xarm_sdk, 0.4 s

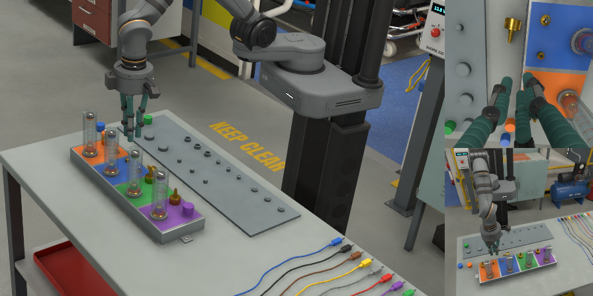R 593 15 94, -1 -1 -100, 56 83 -1, 20. Base. Camera 1232 1496 990, -46 -74 -50, -87 48 9
arm.set_servo_cartesian([593.2, 14.6, 94.3, -179.5, -0.2, 146.3])
arm.set_gripper_position(130)
base.move(0.0, 0.0, 0.0)

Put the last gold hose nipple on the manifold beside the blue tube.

arm.set_servo_cartesian([582.8, 29.9, 89.8, -179.8, -0.4, 176.8])
base.move(0.0, 0.1, 0.0)
